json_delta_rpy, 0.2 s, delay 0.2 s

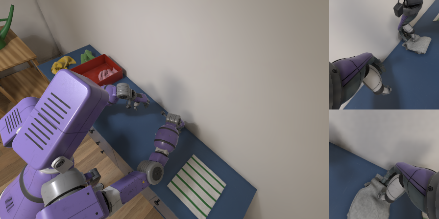R 667 -14 38, -18 -1 -98, 98 3 -18, 31, tips 15 24 124, 21 70 125, 4 70 125, -12 67 122. L 544 200 103, 0 0 -100, -98 17 0, 46, tips 15 -17 124, 21 -77 125, 4 -77 125, -13 -78 122. Base. Camera 218 -275 1000, 42 36 -83, 81 -57 16

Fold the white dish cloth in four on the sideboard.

{"right": {"position": {"x": 0.1, "y": 0.0, "z": 3.5}, "rotation": {"roll": 0.0, "pitch": -0.2, "yaw": 0.0}, "grip": 0.30}}
